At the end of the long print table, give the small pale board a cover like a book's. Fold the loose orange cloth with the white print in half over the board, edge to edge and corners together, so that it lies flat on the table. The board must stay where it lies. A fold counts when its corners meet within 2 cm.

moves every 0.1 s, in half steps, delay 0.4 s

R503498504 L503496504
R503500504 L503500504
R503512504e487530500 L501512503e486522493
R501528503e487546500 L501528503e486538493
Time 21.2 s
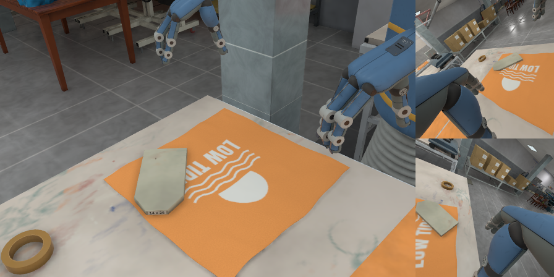C535 R479620540500600500402500479154t526483696i537667699m507668700r478668694e593499601 L575620427500600500598500521154t526517696i537333698m507332700r478331694e680472447

R502548501e486564497 L501548503e483554493
R502564501e485574494 L501562503e475562496
R502566501e485574494 L501564503e474564498
R503562504e487572495 L504562502e479564498
R503556504e488572498 L504556502e484564496
R503554504e488572498 L504556502e485564494
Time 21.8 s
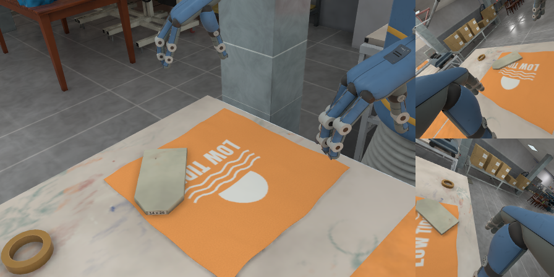C535 R479625540500600500402500479154t526483696i537667699m507668700r478668694e592503600 L575625427500600500598500521154t526517696i537333698m507332700r478331694e679476447

R504554502e488572501 L503552504e488564493
R504554502e487572500 L503552504e489564492
R502554501e487572500 L501552503e489564492
R503554504e488570501 L501552503e489564490
R503548504e490568502 L501548503e495564488
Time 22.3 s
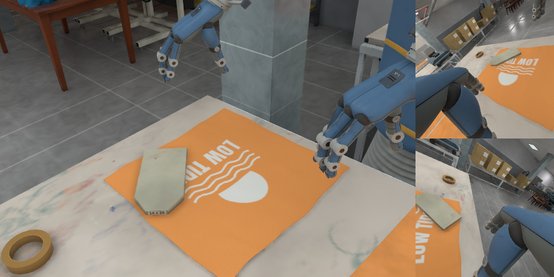C535 R479637540500600500402500479154t526483696i537667699m507668700r478668694e592514600 L575637427500600500598500521154t526517696i537333698m507332700r478331694e678487447

R503534504e491560504 L503534504e503556486
hold
hold
hold
L502498501
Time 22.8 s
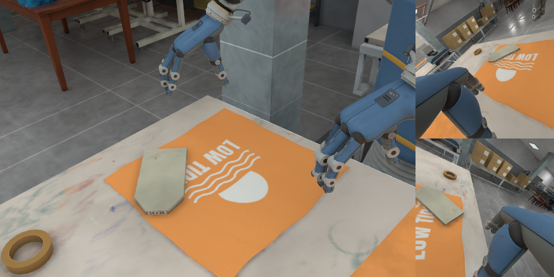C535 R479648540500600500402500479154t526483696i537667699m507668700r478668694e592525600 L575648427500600500598500521154t526517696i537333698m507332700r478331694e678498447

hold
hold
hold
R543508482499496502500 L494492511498508504500t500494502i500506501m500507500r500507500
R583516462497492505500 L486488518495518504500t500489502i500511501m500512500r500512500
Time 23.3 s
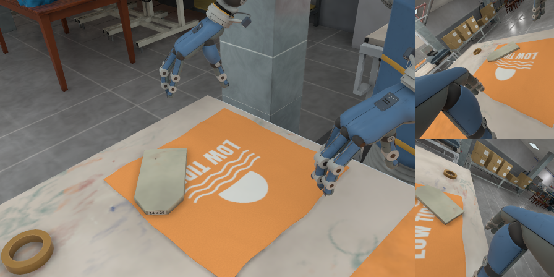C535 R479650540500600500402500479154t526483696i537667699m507668700r478668694e593529601 L575649427500600500598500521154t526517696i537333698m507332700r478331694e680502447

R620526443497488505500 L480486526495524506500t500489501i500513501m500512500r500512500
R635526436498486508500 L478484525495528506500t500488500i500512500m500512500r500512500
R638528435499486506500 L477484526496528507500t500490500i500511500m500512500r500512500
R638530435498484504500 L474482527496530507500t500489500i500511500m500512500r500512500
R637532436499484502500 L474484527496528507500t500489500i500510500m500511500r500511500e510536424
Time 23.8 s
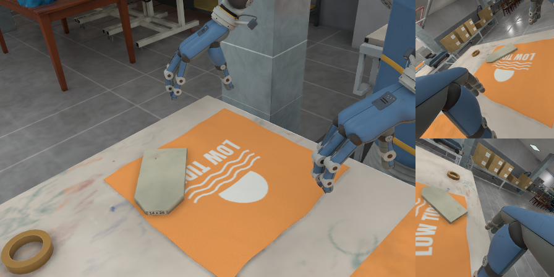C535 R485651537499600499403499476154t526483696i537667698m507668700r478669694e595527598 L573649428499600499599501516141t527509698i537343700m507342700r478341694e681503445

R633532441499486502500 L477484526496528507500t500491500i500504500m500505500r500505500e509538428
R606526452500488500500 L482486522496522507500t500497500i500503500m500504500r500504500e504532441
R576518467500492500500 L490488515t500502500i500500499m500501500e502526454
R548510478 L494492511500510504500t500497500i500503500m500502500e499522463
R535508485499496497500e493500505 L495494509t500498500i500501500e496518469
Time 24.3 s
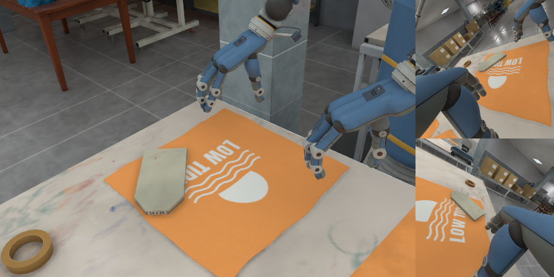C535 R511657523493600497406492467154t526483696i537667698m507668700r478669694e617520577 L569647432495600496600505497106t527492698i537360700m507360700r478359694e685507434

R530506486e485498515 L495494509499506502500t500496500i500503500
R530504486499496497500 L496494507499506502500t499500500i500499500
R532504487498496499500 L496494507499506502500i500499500
R533504488e493500505 L496494507499506502500i500499500
R532504487499496502500e494500503 L496492507499506502500
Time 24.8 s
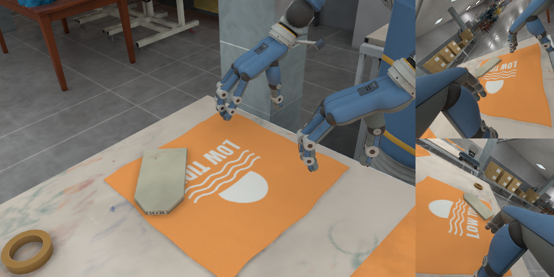C535 R524660517492600496408491463154t526483696i537667698m507668700r478669694e630520566 L566645435492600496599507488100t527488698i537363700m507362700r478361694e686510427

R534504486 L495494509499506502500
R556510475499494502500e502498501 L491490513498512504500
R582516464499490502500e509496500 L486490518497518505500
R607522450498488504500e512496499 L482486522497522505500
R625526443497486505500e513496496 L481486524496526507500
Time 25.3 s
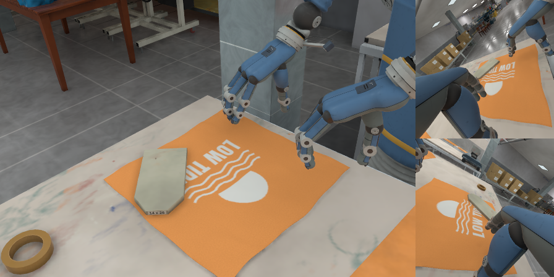C535 R529661514491600495409490461154t526483696i537667698m507668700r478669694e630518567 L565645436492600495598507484100t526488698i537362700m507362700r478361694e687512423

R632530438497486505500e506500497 L480484526496528507500
R635530437495484504500e492502503 L477482526496528507500
R635530436496484503500e475506509 L477482526496528507500
R638530435497482501500e455510513 L475482525496528507500
R638530435497482501500e438518515 L475484525496528507500
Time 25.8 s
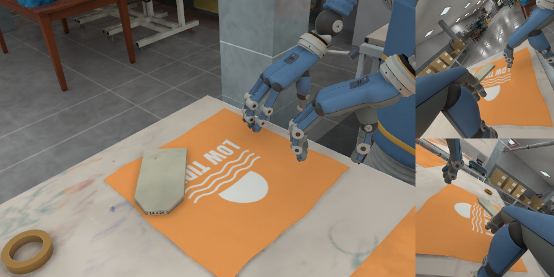C535 R546665506488599493412486455154t526483696i537667698m507668700r478669694e634517567 L562643439489599494595509471100t526488698i537362700m507362700r478361694e689519414

R638530435497482501500e421530513 L475484525498528508500
R638530435496484503500e406544507 L477484526498528508500
R636530434495484502500e396558500 L478482525497528510500
R608522448496486500500e411554498 L483484520498522508500
R568512466e435540500
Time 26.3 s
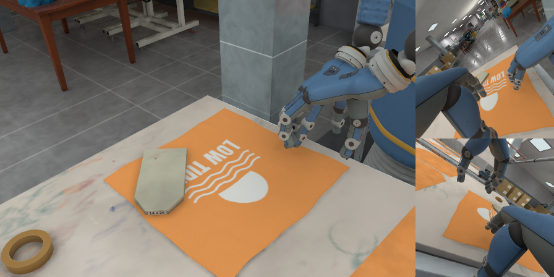C535 R572671493484598491417481447154t526483696i537667698m507668700r478669694e632517568 L556641443484598493588511453100t526488698i537362700m507362700r478361694e688532401

R531504484e460524504 L496494507501506503500
Re474512507 L500496504
hold
hold
hold
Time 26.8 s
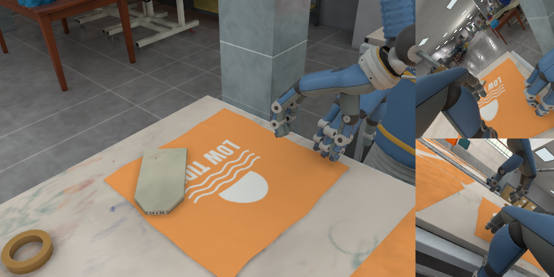C535 R593676483481598488422478441154t526483696i537667698m507668700r478669694e619525567 L552638447479598494579513440100t526488698i537362700m507362700r478361694e686542392

hold
L503496504
R503494504 L503494506
hold
hold
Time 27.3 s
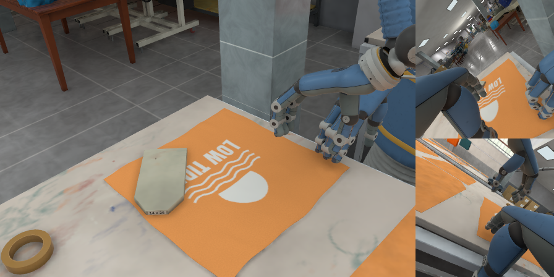C535 R594676482484598487423479440154t526483696i537667698m507668700r478669694e616526568 L552638447478597494579514440100t526488698i537362700m507362700r478361694e686544392

hold
hold
R502514501e469528495
R502530501e442548494
R502536501e432556496
R501528503e439550500
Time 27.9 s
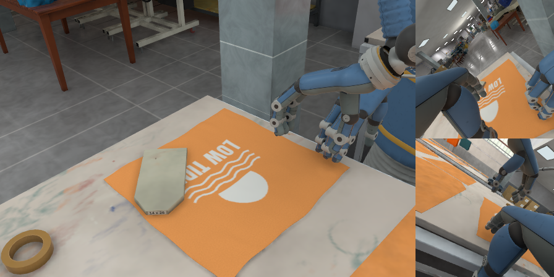C535 R594676482484598487423479440154t526483696i537667698m507668700r478669694e616525569 L552638447478597494579514440100t526488698i537362700m507362700r478361694e686543392

R501518503e449542503
R502512505e455536508
R504506513500498500500e455530517
R503502524e454526528
R503500533501496498500e452522536
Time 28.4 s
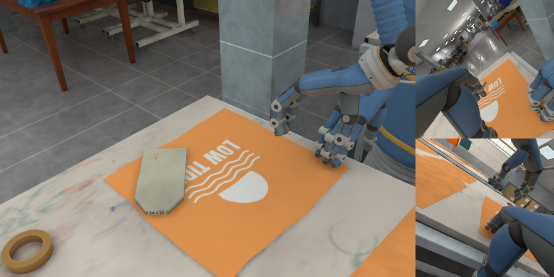C535 R594681482484598487423479440154t526483696i537667698m507668700r478669694e608532569 L552638447478597494579514440100t526488698i537362700m507362700r478361694e686543392

R503500538501494498500e452520540
R505500539501494498500e460514538
R505500539501494498500m500498500
R505500539501494498500
R505500539m500498501
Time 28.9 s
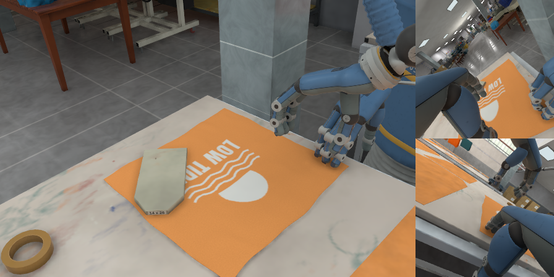C535 R594682485483598487424478439154t526483696i537667698m507669699r478669694e600536572 L552638447478597494579514440100t526488698i537362700m507362700r478361694e686544392

R502500539501496498500m500498501
R502500539501496498500m500497501
R500500538501494498500
R501500537501494498500
R501500537m500496501
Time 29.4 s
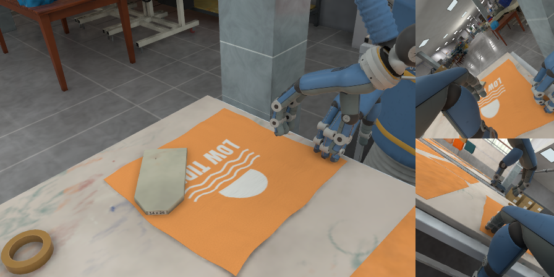C535 R594682492484598486426478436154t526483696i537667698m507669699r478669694e594537579 L552638447478597494579514440100t526488698i537362700m507362700r478361694e686543392

R500500538503496499500
R500500538503496499500
R501500537503494499500
R501500528m500496500
hold
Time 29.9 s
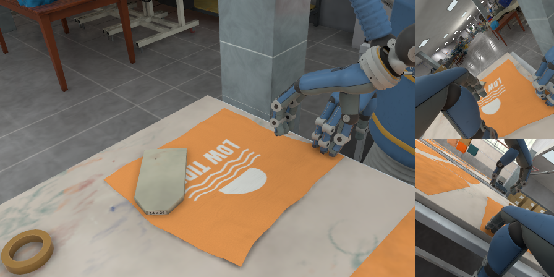C535 R594682498484598485429478433154t526483696i537667698m507669700r478669694e591537585 L552638447478597494579514440100t526488698i537362700m507362700r478361694e686544392

hold
hold
hold
Rm499497501
R500502500500500500500t500504501i500495501m500493500r500495500
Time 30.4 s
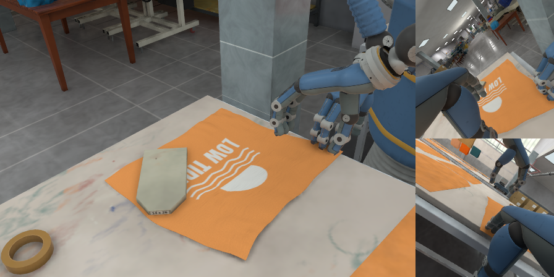C535 R594682504484598485431478431154t526482696i537667698m507668699r478669694e590536590 L552638447478597494579514440100t526488698i537362700m507362700r478361694e686544391

R496504498496500503500m500494500
R494506495t500505501i500494501r500495500
R496504495496502503500t500508501i500493501m500494501r500495500
R496502495i500493501m500494501r500495500
R496500495t500506500i500493500m500494500r500495500
Rt500504500i500494500m500495500r500495500
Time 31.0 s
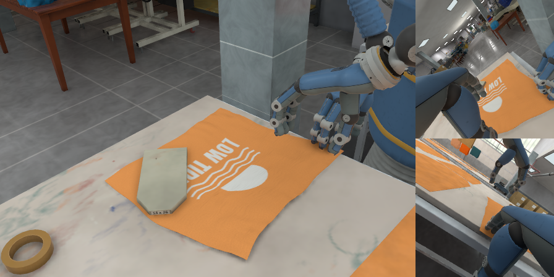C535 R593682503484597484431477431153t527486697i537664699m507665699r478664694e590537590 L552638447478597494579514440100t526488698i537362700m507362700r478361694e686543392

R496500498t500504500i500494500m500495500r500495500
R496498498t499505500i500492501m500494501r500495500
R495498497502500496500t499505500i500492501r500495500
R496498495t500504500i500492501m500494501r500495500
R497498496505500496500t500504500m500495500r500495500
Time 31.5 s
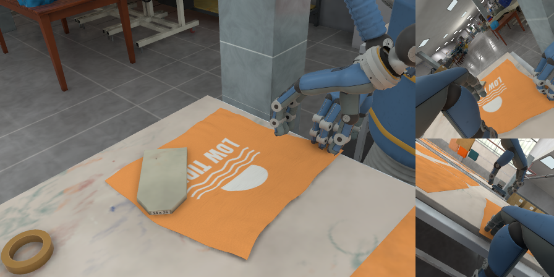C535 R592683502482597482431474432136t527495698i537657699m507658699r478657694e589538589 L552638447478597494579514440100t526488698i537362700m507362700r478361694e686543392

R497498496t500504500i500494500m500495500r500495500
R497496496505500494500t500504500i500495500m500495500r500495500
R497496496t500504500i500494500m500495500r500495500
R497496496t500504500i500494500m500495500r500495500
R496496495505500496500t500504500i500494500m500495500r500495500
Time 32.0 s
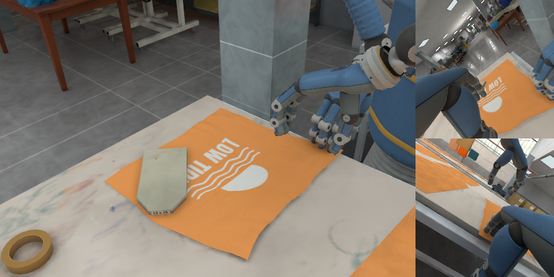C535 R591682501482597482431475432123t526502698i537650700m507652700r478649694e589538589 L552638447478597494579514440100t526488698i537362700m507362700r478361694e686543392

R496496495505500496500t500504500i500493500m500495500r500495500
R496496495t500504500i500493501m500495501r500495500
R497496496i500493501m500495501r500495500
R496496498t500503500i500494500m500495500r500495500
R496498498t500503500m500495500r500495500
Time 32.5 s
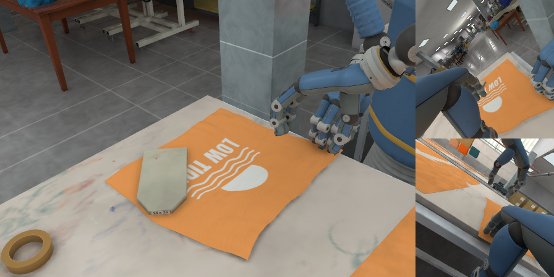C535 R590681500484597484430477432112t526508698i537644699m507648699r478641693e590536590 L552638447479597494579514440100t526488698i537362700m507362700r478361694e686543392

R496498495t500504500i500495500m500495500r500495500
R496498495500500500500i500494500m500495500r500495500
R496500495499500502500t500504500m500495500r500495500
R497500496t500504500i500495500m500495500r500495500e487516500
R497500496496500503500t500504500i500495500m500495500r499495500e486516502
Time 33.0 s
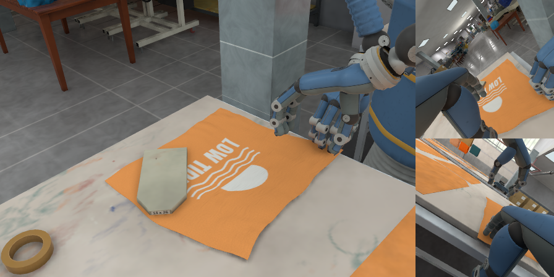C535 R589680499485598485430479431101t526513698i537638700m507642699r478634693e591534590 L552638447479597494579514440100t526488698i537362700m507362700r478361694e686543392

R497500496t500504500i500495500m500495500r499495500e487516500
R497500496496498503500t500504500i500495500m500495500r500495500
R497500496496500503500t500504500i500495500m500495500r500495500
R497500496496500503500t500504500i500495500m500495500r500495500
R497500496496500503500t500504500i500495500m500495500r500495500
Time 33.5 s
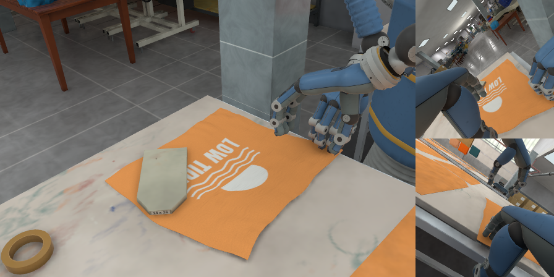C535 R587680498484597484430478432088t526519698i537631700m507635699r478625694e590535590 L552638447478597494579514440100t526488698i537362700m507362700r478361694e686544392

R497500496496500503500t500504500i500495500m500495500r500495500
R497500496495500504500t500504500i500495500m500495500r500495500
R497500496495500504500t500504500i500495500m500495500r500495500
R497500496495500504500t500504500i500495500m500495500r500495500
R497500496495500506500t500504500i500495500m500495500r500495500
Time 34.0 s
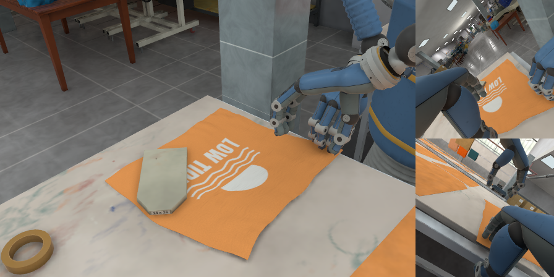C535 R586680496482597482431474432076t527525698i537625700m507629699r478617694e589537590 L552638447478597494579514440100t526488698i537362700m507362700r478361694e686544392

R497500496495500506500t500504500i500495500m500495500r500495500
R496500498495500506500t500505500i501495500m500495500r500495500
R496500498495500506500t500505500i501495500m500495500r500495500
R496500498494500508500t500505500i500495500m500495500r500495500
R497500496494500508500t500505500i500495500m500495500r500495500
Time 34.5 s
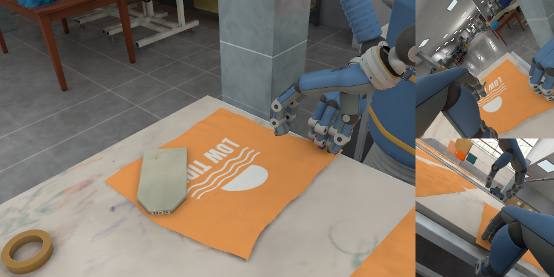C535 R585680495479595479432470433064t527530698i536618700m507622700r478610694e587540589 L552638447478597494579514440100t526488698i537362700m507362700r478361694e686544392

R497500496491500509500t500505500i500495500m500495500r500495500
R497500496490500511500t500505500i500495500m500494500r500495500
R496500498489500512500t500505500i500495500m500494500r500495500
R496502498489500512500t500505500i500495500m500494500r500495500
R498502499486500513500t500505500i500494500m500494500r500495500
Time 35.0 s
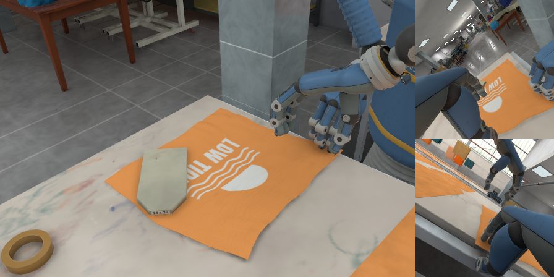C535 R584680494474593475434464435049t527538698i537611700m507615700r478601694e586543587 L552638447478597494579514440100t526488698i537362700m507362700r478361694e686544392

R498502499485500515500t499505500i500494500m500494500r500495500
R499500497487500511500t499505500i500494500m500494500r500495500
R497498496495500504500t500505500i500494500m500493499r500495500
R494494495505500494500t500506500i500494500m500493499r500501500
R493490492517500484500t500506500i500493500m500493499r500502500
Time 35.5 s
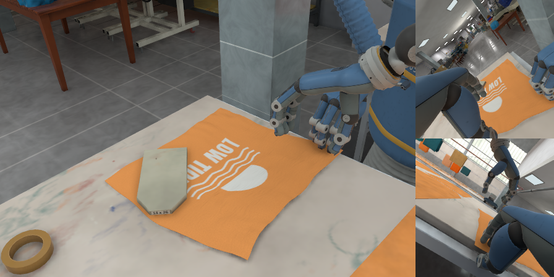C535 R583681493467589468437454438034t527545698i537604700m507607700r478593694e584548583 L552638447478597494579514440100t526488698i537362700m507362700r478361694e686544392

R491488491524500476500t500506500i500498500m500494500
R491488491528500472500t500506500m500494500
R490490493526500473500t500506499m500493499
R492492494522500475500t500506499
R497494496516500482500t500505500m500494500
